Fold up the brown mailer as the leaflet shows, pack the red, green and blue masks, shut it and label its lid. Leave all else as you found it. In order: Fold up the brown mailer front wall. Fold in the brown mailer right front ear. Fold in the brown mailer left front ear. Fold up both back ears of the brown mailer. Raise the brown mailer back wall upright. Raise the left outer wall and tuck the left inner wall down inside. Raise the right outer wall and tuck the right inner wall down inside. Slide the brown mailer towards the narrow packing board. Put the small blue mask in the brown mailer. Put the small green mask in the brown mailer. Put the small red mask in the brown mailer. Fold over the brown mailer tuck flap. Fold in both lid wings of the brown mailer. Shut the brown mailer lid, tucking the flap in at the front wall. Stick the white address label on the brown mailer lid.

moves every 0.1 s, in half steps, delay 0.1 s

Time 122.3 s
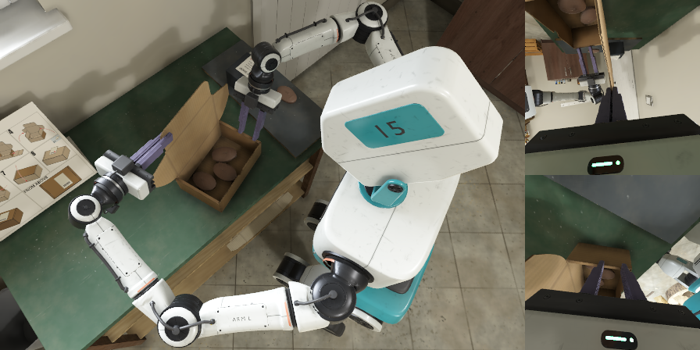C567 R488738389481592467586500449040e570674440 L441689361548526584414493551001e458694252

L521506488532500556500e516526439
L519508490534500556500e518522442
L517512490534500556500e519528450
L515514492534500558500e523536454
L513518491534498558500e525536456
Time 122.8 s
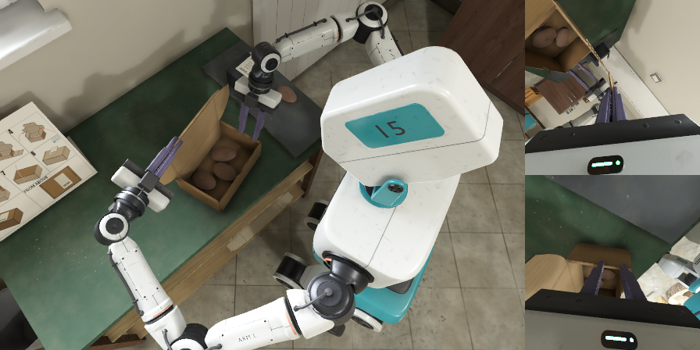C567 R488738389481592467586500449040e570674440 L447692358536520591433437540001e463702237

L513520493532498556500
L511522495532498556500
L506524497532498556500
L504524498532498556500
L504524500532500556500e528564503
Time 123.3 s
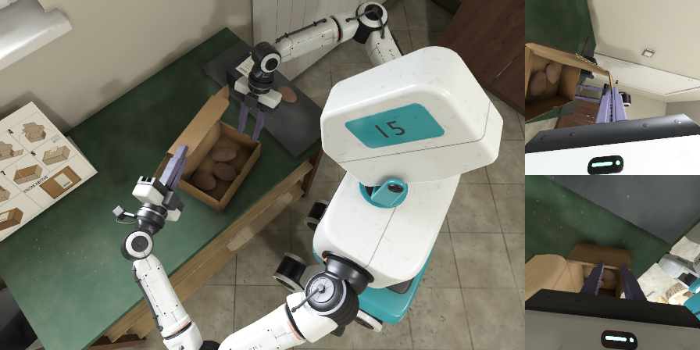C567 R488738389481592467586500449040e570674440 L450697356528507596477404514001e470714230

L502526502532500556500e532584521
L500526502533498554500e538594538
L496522504528498543500e536582544
L493516505521498532500e528560541
L495512506519498530500e527556549
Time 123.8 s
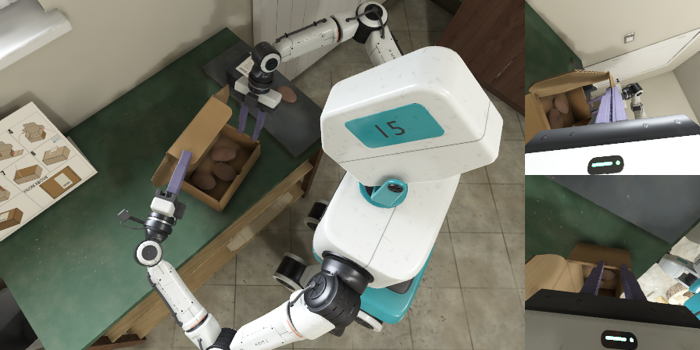C567 R488738389480592467586500449040e570674440 L450703356528494596521403488001e478734239

L498510504514498522500e537566572
L498498502495498489500e519536544
L498484502476498457500
L500478502470498445500
L500478500468498444500
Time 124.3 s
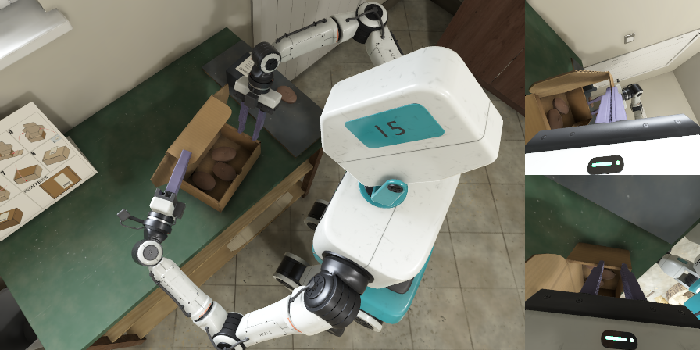C567 R488738389480593467586500449040e570674440 L450701356527499596504400498001e479737245

L500478502467500446500
L498480504471500451528
L498488502483500470500
hold
hold
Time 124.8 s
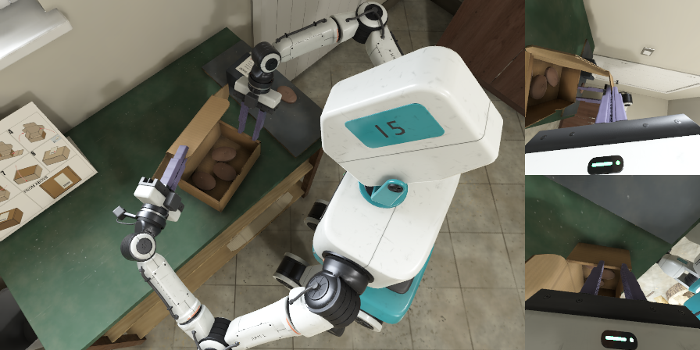C567 R488738389481592467586500449040e570674440 L450697356528509595470406518007e473729243

hold
hold
L495500491498500498510
L472496461493500487500
L451492432484498478505e490462465
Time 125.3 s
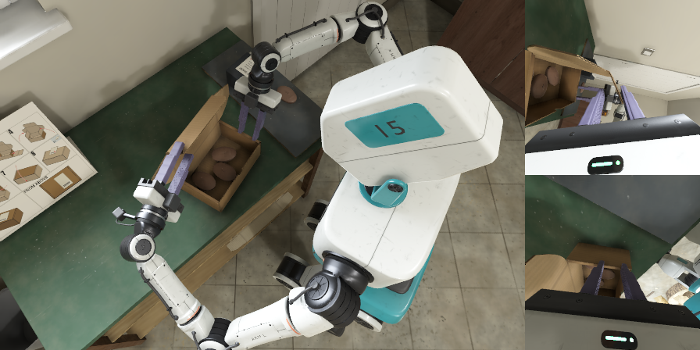C567 R488738389480592467586500449040e570674440 L447696352529510595467408520039e473728241

L448494436472492477500
L456498457462486480500
L465506474452480483500
R504498502 L468510483443476486500
R512462517 L469510485441474488500
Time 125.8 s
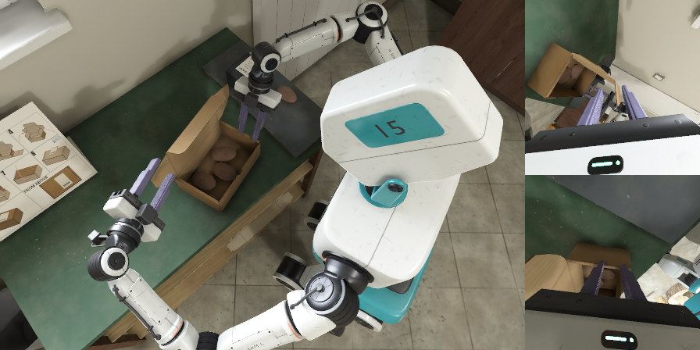C567 R488738389481593467586500449040e570674440 L436697341519541589446429545044e466710236

R515420532 L471508485441474488500
R508402541 L474506483441474486500
R495406546e505464492 L474506483439474486500
R481410548e489462487 L476508483439474488500
R471412549e474466481 L480506484441474488500e486414573
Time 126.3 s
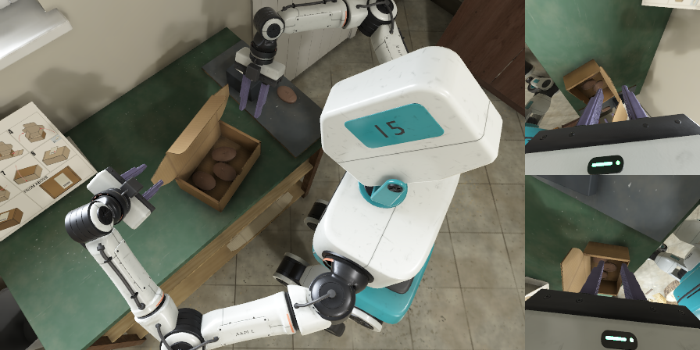C567 R488714400481593467586500449040e573666439 L428699336509582556426468559044e458689251

R462416552e462468476 L484506484441476488500e496404572
R454432554504500498505e447468466 L489508489445476490500e504408575
R440480552519500490500e419470449 L501518514460482494500e509434565
R435522547530502483500 L509526533476490496500e511464549
R457526528523502488500 L505520525490496499500
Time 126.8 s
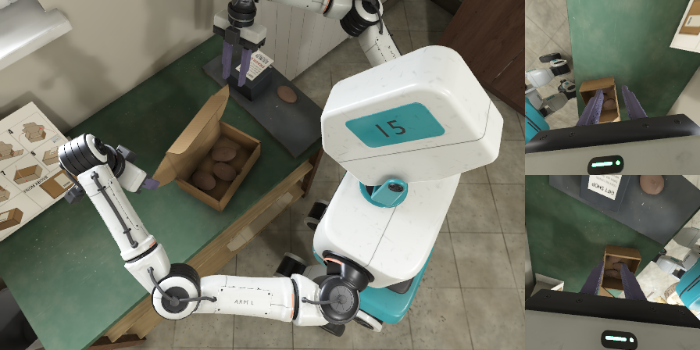C567 R474702414488597478586499449040e555658427 L427703337511598519414500551044e459669269

hold
L504500500
R500502502502500500500
hold
hold
